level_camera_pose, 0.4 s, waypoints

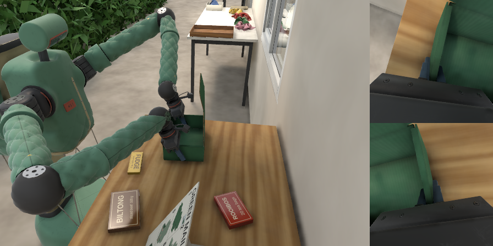R -11 731 897, 43 90 -3, -6 0 -100, 9. L 7 731 1146, 43 90 -3, -6 0 -100, 9. Base. Camera 753, 0 53 85, 100 0 0
R497683474543590497494500400009 L502683537543590497494500400009 B500500500

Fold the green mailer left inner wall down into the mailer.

R498682474545589497494500400036 L503681536545589498494501400036
